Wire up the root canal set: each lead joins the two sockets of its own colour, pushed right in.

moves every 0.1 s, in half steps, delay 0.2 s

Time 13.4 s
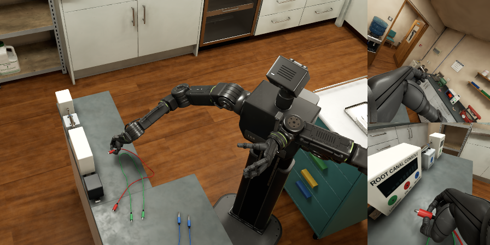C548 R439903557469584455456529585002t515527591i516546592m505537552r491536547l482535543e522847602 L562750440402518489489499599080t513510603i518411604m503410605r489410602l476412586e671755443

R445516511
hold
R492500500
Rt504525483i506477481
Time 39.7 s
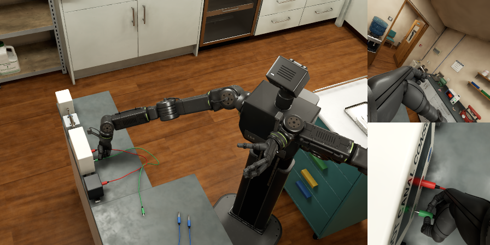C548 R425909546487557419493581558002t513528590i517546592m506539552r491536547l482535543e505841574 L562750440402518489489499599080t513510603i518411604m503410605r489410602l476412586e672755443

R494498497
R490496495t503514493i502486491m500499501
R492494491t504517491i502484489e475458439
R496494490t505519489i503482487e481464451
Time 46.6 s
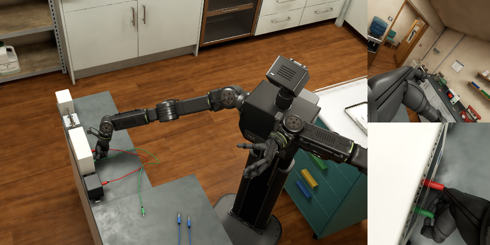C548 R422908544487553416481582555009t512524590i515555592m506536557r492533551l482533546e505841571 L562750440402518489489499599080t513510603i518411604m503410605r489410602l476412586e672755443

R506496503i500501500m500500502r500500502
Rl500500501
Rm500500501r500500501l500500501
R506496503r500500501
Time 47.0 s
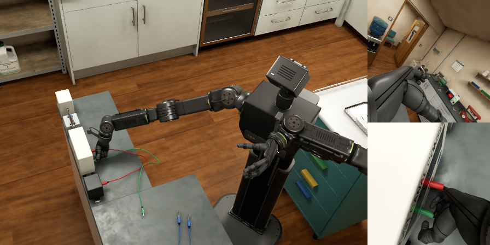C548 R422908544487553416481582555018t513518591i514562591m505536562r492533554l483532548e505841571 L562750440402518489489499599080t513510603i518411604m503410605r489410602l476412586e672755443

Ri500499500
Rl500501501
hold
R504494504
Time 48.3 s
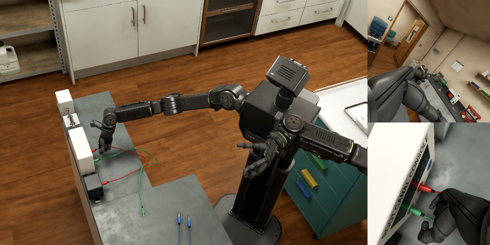C548 R427901552495553416476581553017t513518591i514560591m505536562r492533555l482533550e510843585 L562750440402518490489499599080t513510603i518411604m503410605r489410602l476412586e672755443

R532460514499472499500i500499500e500470538
R525472509499476499500e498476524
R514482506e498484510
hold
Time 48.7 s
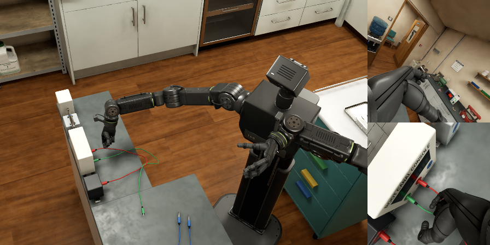C548 R434893555512553416467581547018t513518591i514561591m505536562r492533555l482533550e512839595 L562750440402518489489499599080t513510603i518411604m503410605r489410602l476412586e672755443

R506496500500498500500
hold
hold
hold
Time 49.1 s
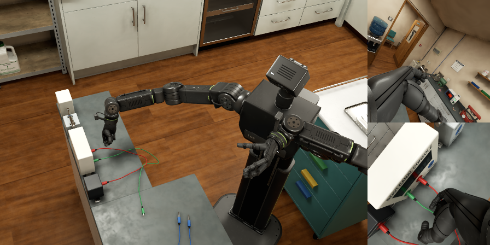C548 R436891556517553417464582545018t513518591i514560591m505536562r492533555l482533550e511837596 L562750440402518489489499599080t513510603i518411604m503410605r489410602l476412586e672755443

hold
R503498500
hold
R501500499
hold
R503498500
hold
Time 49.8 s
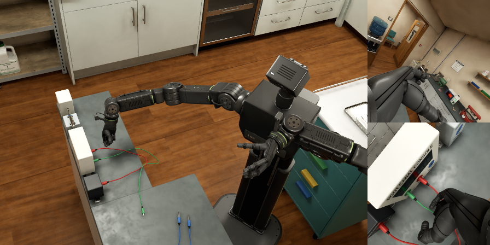C548 R436892555517553417464582545018t513518591i514560591m505536562r492533555l482533550e511837596 L562750440402518489489499599080t513510603i518411604m503410605r489410602l476412586e672755443

hold
B500498499
B498492497
B495483493
B491473489
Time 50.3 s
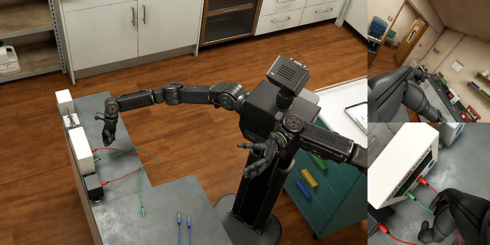C548 R435891556517553417464582545018t513518591i514560591m505536562r492533555l482533550e511837596 L562750440402518490489499599080t513510603i518411604m503410605r489410602l476412586e671755443

B488463485
B486455483
B484449480
B483445478
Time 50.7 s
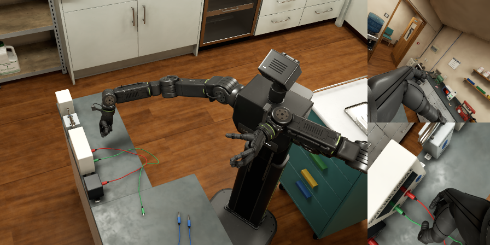C548 R428891573514554417465581546018t513518591i514560591m505536562r492533555l482533550e506837608 L551751452402518493493499600080t513510603i518411604m503410605r489410602l476412586e662755451

B482443477
B482443477
B482444478
B484447479
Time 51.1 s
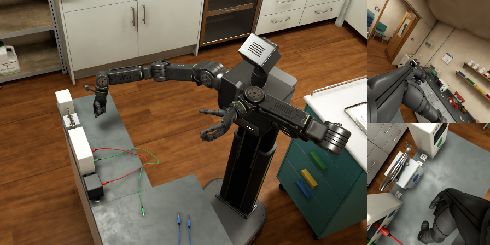C548 R415892606509553416469582548018t513518591i514560591m505536562r492533555l482533550e496837635 L529750478402518499499499600080t513510603i518411604m503410605r489410602l476412586e641755468

B485453481
B488461484
B490469488
B494479491
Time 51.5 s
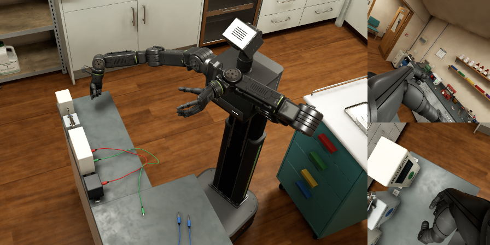C548 R406892634504553415471582550018t513518591i514560591m505536562r492533555l482533550e488837662 L513750500402518505505500600080t513510603i518411604m503410605r489410602l476412586e623755486

B497489495
B503494499
B514491501
B524486500
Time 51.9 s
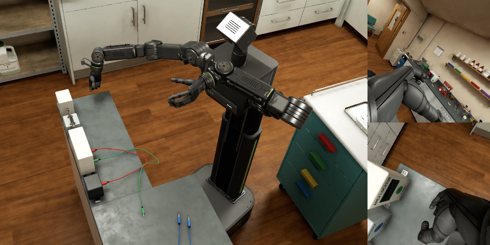C548 R403892648502553415473582551018t513518591i514560591m505536562r492533555l482533550e485837674 L506750511402518507507499600080t513510603i518411604m503410605r489410602l476412586e615756494

B526484500
B518488500
hold
hold
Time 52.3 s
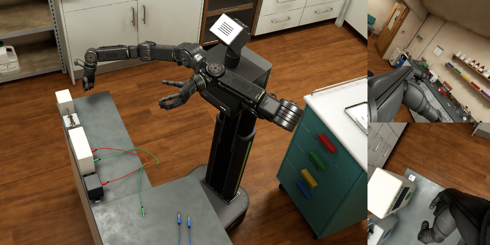C548 R395891645502553415472582551018t513518591i514560591m505536562r492533555l482533550e476837671 L498750508402518507507499600080t513510603i518411604m503410605r489410602l476412586e605755492

hold
hold
hold
hold
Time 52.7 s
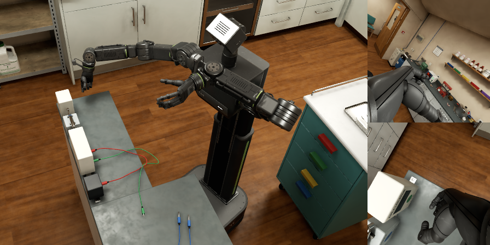C548 R393891645501553415472582551018t513518591i514560591m505536562r492533555l482533550e474837672 L498750509402517507507500600080t513510603i518411604m503410605r489410602l476412586e605755492

hold
hold
hold
hold
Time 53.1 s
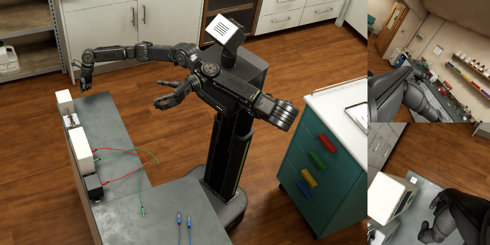C548 R391892645502553415473582551018t513518591i514560591m505536562r492533555l482533550e473837671 L494751508402519507507499600080t513510603i518411604m503410605r489410602l476412586e603755492

hold
hold
R520494484501494507500e518490530
R545488463504486513500e541484555
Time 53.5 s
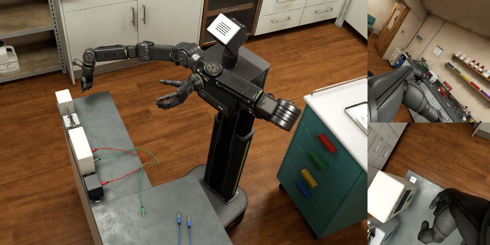C548 R392891645502553415472582551018t513518591i514560591m505536562r492533555l482533550e474837671 L496750508402518507507499600080t513510603i518411604m503410605r489410602l476412586e604755492

R572482437505478520500
R588478416505474523500 L513496502
R592480402504474524500
R589484396505474523500
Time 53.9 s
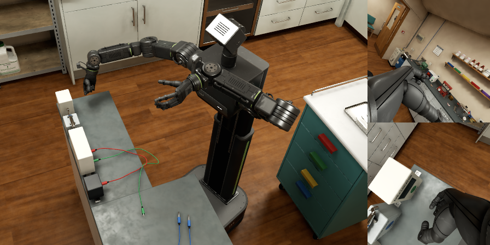C548 R399890638504556417462578550018t513518591i514560591m505536562r492533555l482533550e479835678 L495750509402518507507499600080t513510603i518411604m503410605r489410602l476412586e604755492

R584488390504474521500
R579490389504474521500
R577494386504476521500
R575494385504476521500e492508488
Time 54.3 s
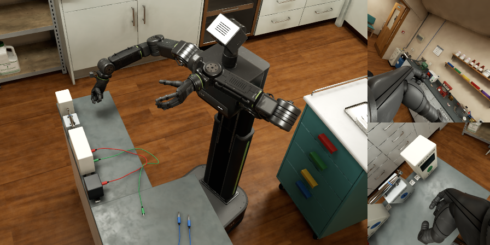C548 R415888619509560420444569545018t513518591i514560591m505536562r492533555l482533550e488837684 L495750508402518507507499600080t513510603i518411604m503410605r489410602l476412586e604755492

R572496382502478520500e481510480
R571498380504478518500
R568502380504478518500
R565502380504478518500
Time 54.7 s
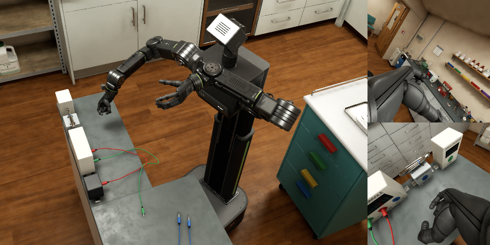C548 R426888602512563423431561540018t513518591i514560591m505536562r492533555l482533550e488839683 L496750509402518507507499600080t513510603i518411604m503410605r489410602l476412586e604755492

R565504380504478518500
R564504379502478520500
R564506379502480520500
R563508377504480518500
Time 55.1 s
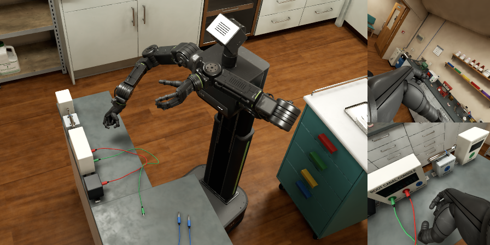C548 R439889578515567427419551530018t513518591i514560591m505536562r492533555l482533550e484847674 L495750508402518507507499600080t513510603i518411604m503410605r489410602l476412586e604755492

R561510379504480518500
R560510377504478518500
R560514380504478518500e506548395
R560514380504478518500e507538394
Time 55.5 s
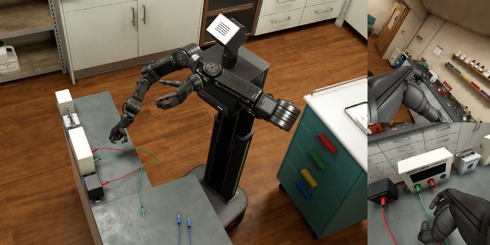C548 R448891559515570431412541522018t513518591i514560591m505536562r492533555l482533550e483860657 L496750508402518507507499600080t513510603i518411604m503410605r489410602l476412586e604755492

R560518380504478518500e511532393
R558520381504478521500e516526391
R558522381504478521500e518520394
R557526383504478521500e521514394
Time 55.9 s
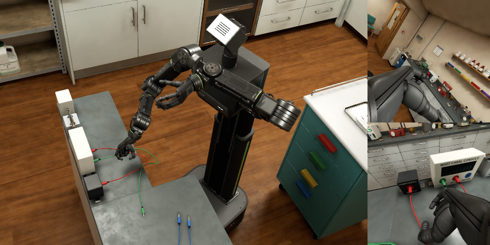C548 R460894535516574435405529509018t513518591i514560591m505536562r492533555l482533550e485867638 L496750508402518507507499600080t513510603i518411604m503410605r489410602l476412586e604755492

R558530384504476521500e523508396
R557532385505476523500e525502396
R557536391505474523500e527494400
R554538400505474523500e528490407
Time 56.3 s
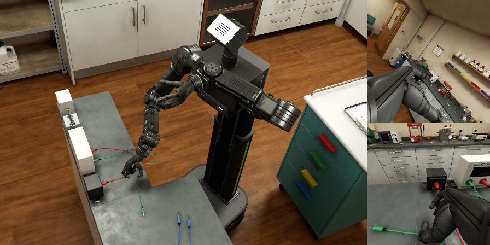C548 R470899514515578440401516496018t513518591i514560591m505536562r492533555l482533550e488870619 L496750508402518507507499600080t513510603i518411604m503410605r489410602l476412586e604755492

R545534419505478520500e525488424
R534528443504482516500
R518518469
hold
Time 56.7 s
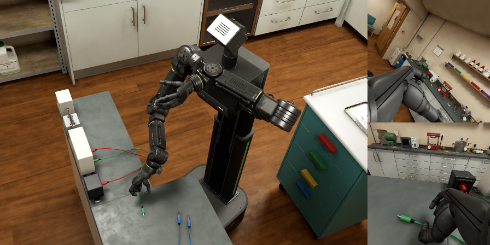C548 R479905496512582445402503482018t513518591i514560591m505536562r492533555l482533550e493869603 L496750508402518507507499600080t513510603i518411604m503410605r489410602l476412586e604755492

R503502500
R501500504500500500500
hold
hold
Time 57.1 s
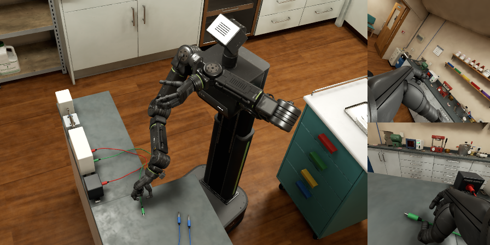C548 R481907494512583445402500478018t513518591i514560591m505536562r492533555l482533550e495868599 L496750508402518507507499600080t513510603i518411604m503410605r489410602l476412586e604755492

hold
R498500504
R496500504
R496500504
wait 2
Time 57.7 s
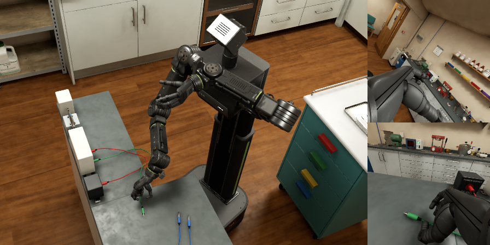C548 R481907494512583446402500478018t513518591i514560591m505536562r492533555l482533550e495868599 L496750508402518507507499600080t513510603i518411604m503410605r489410602l476412586e604755492

hold
R503516483t501504500i501496500
R505532465499498501500t501505500i501495500
R507542455i501495500
R505540459i500495500
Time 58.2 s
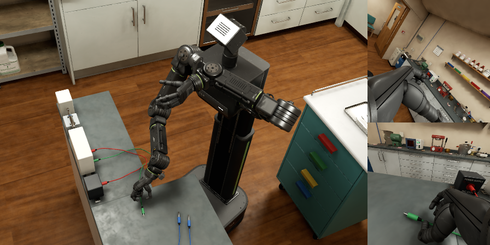C548 R480909492512583446402500478015t514520591i514558591m505536562r492533555l482533550e495868598 L496750508402518507507499600080t513510603i518411604m503410605r489410602l476412586e604755492

R503534475t500502500i500495500
R503526489t500502500i500495500
R501514499t500503500i500495500
Rt500503500i500495500
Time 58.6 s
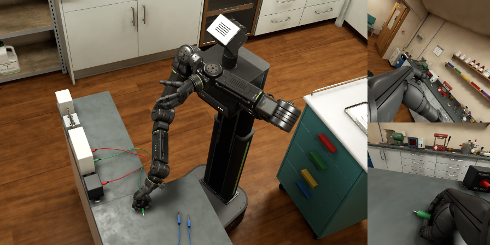C548 R481916485512583445403500477008t514524591i515552592m506536562r492533555l482533550e500866590 L496750508402518507507499600080t513510603i518411604m503410605r489410602l476412586e604755492

Rt500503500i501495500
Rt500503500i500499500
Rt500504498i501495497 L499500501
Rt501515492i503485490m500500498r500501498l500500498
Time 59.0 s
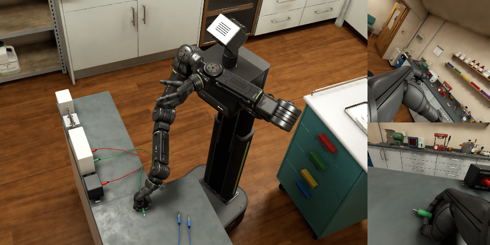C548 R481917485512583445403500477003t515526591i515548592m506536562r492533555l482533550e500866589 L496750508402518507507499600080t513510603i518411604m503410605r489410602l476412586e604755492

Rt503523485i505478483m500500497r500500497
R498498507t503524484i505478482l501500498
R489488524500508497500t503524484i505478482m500500497r500500498l501500498
R476476547499516496500t503523486i505479484r500500498
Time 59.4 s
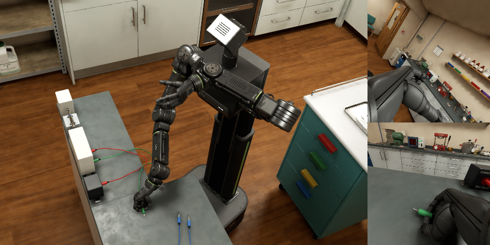C548 R481918485512583445403500478001t515528590i516546591m506536560r492534553l482533548e500866589 L496750508402518507507499600080t513510603i518411604m503410605r489410602l476412586e604755492

R460468574499526493500t502518489i504483488m500500497r500500498l500500498e471520563
R449464595497530491500t502516491i503484490r500500498l500500498e468520577
R443466609499532490500t503519489i504482487m500500497r500500498e469518587
R439468613497532491500t503521486i505480484r500500498l500500498e474516588
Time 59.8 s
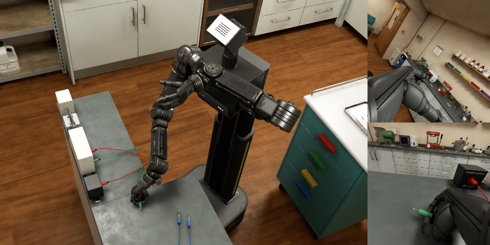C548 R478914492510583444401502485000t515528590i516546591m506536557r492533551l483533546e498868595 L496750508402518507507499600080t513510603i518411604m503410605r489410602l476412586e604755492

R439474613497530491500t503523484i505478481m500500498e476512589
R439478613499530493500t504524483m500501498r499501499l500501499e478508587
R439482616499528493500l500501499e479502586
R439484616499528493500r500501499e482498586
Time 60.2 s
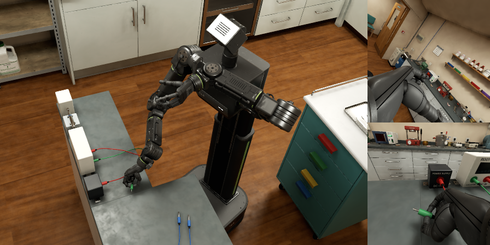C548 R466908513503581442401508506000t514528590i516546592m506537554r492533549l482533544e493871611 L496750508402518507507499600080t513510603i518411604m503410605r489410602l476412586e604755492

R439486616499526493500e484494584
R439488616499526493500e485488583
R439490616499526493500e485484583
R439492616499526493500r499501499l500501499e487480582
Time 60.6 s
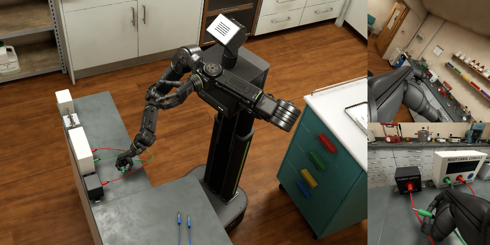C548 R456906531497581441403512521001t515529590i516546592m506538553r492534548l482534543e490871627 L496750508402518507507499600080t513510603i518411604m503410605r489410602l476412586e604755492

R438494614499524493500e487476579
R439496613500524494500e490472576
R439496613500524494500e490470573
R439498613500524494500t503520487i505480484m500501499r500501500e491466572
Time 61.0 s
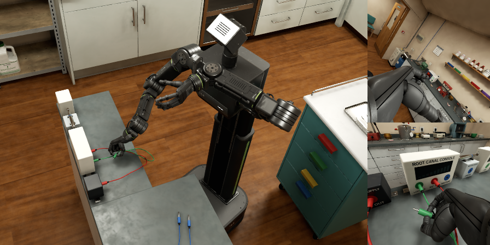C548 R444905551492581441408517535001t515529590i516546592m506538553r491535547l482535543e487868642 L496750508402518507507499600080t513510603i518411604m503410605r489410602l476412586e604755492

R439498613499524493500t502516490i504483488e493464568
R439500613499524493500t501514492i503485490e494460564
R439500613499526493500t501511494i503488492e493460559
R438502612500526494500e493460554
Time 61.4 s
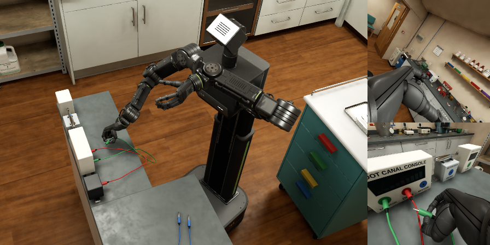C548 R432904573487581442416522550001t515528590i516546592m506538552r491536547l482535542e486862656 L496750508402518507507499600080t513510603i518411604m503410605r489410602l476412586e604755492

R438502612500526494500
R436502610500524494500
R438504612500526492500
R436504610500526492500e492464530
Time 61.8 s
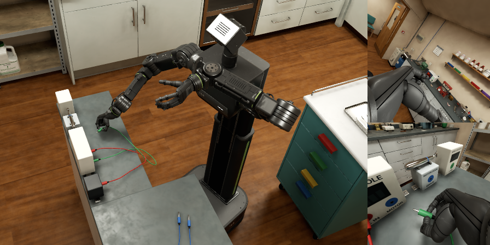C548 R421905591482581444424525560002t514527590i516546592m506538552r491536547l482535542e485855666 L496750508402518507507499600080t513510603i518411604m503410605r489410602l476412586e604755492

R436504610499528493500t502514494i503488492e491468522
R435506609500528494500t502516492i503485490m500499501e488472517
R434506607499530493500t502518490i504483488e487480507
R434506607500530492500t503521488i505481486e484486498
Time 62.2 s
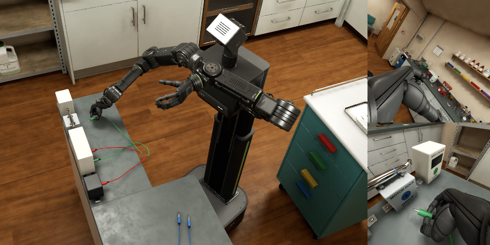C548 R409906610477581447436529571002t514527590i516546591m506538552r491536547l482535542e484848673 L495750508402518507507499600080t513510603i518411604m503410605r489410602l476412586e604755492

R434506602500532492500t503523486i505480483e481492488
R438508595500532492500t504525483i506478481e477496478
R446506576500528494500
R460504557500524494500
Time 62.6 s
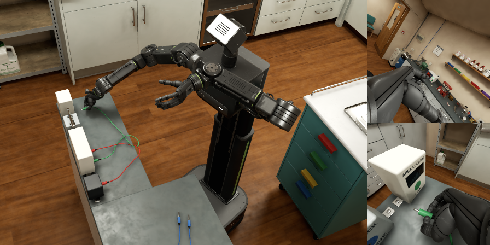C548 R395908632472583451454533582001t514528590i516545591m506537553r491536547l482535542e481845673 L495750508402518507507499600080t513510603i518411604m503410605r489410602l476412586e604755492

R478502532
hold
Rt503520487i505481485m500501499
Rt502516491i503484489m500501498r500501499
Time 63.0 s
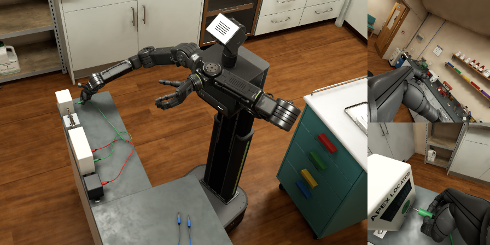C548 R388909641469583455466535587001t514528590i516546591m506537553r491536547l482535542e478845669 L495750508402518507507499600080t513510603i518411604m503410605r489410602l476412586e604755492

Rt502511494i503488492
hold
Rm500500501
R504498499
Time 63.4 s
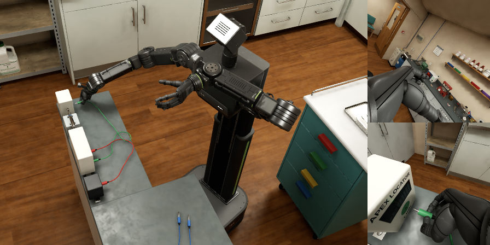C548 R388909641468584455466534588002t515527590i516546592m506538551r492537546l482535542e478845669 L495750508402518507507499600080t513510603i518411604m503410605r489410602l476412586e604755492

R506496497
hold
hold
hold
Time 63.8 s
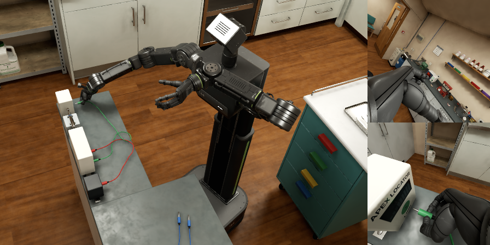C548 R388909641468584455466534588002t515527590i516545591m506538552r492537546l482535542e478845669 L495750508402518507507499600080t513510603i518411604m503410605r489410602l476412586e604755492

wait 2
R494500497502500496500
R487500493503498492500
R482500490
R483498491
R487496493
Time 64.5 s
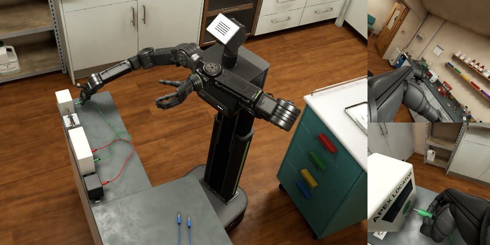C548 R388909641470584455466534588002t515527590i516545591m506538552r492537546l482535542e477845667 L496750509402518507507499600080t513510603i518411604m503410605r489410602l476412586e604755492

R492496497
R497496497
hold
hold
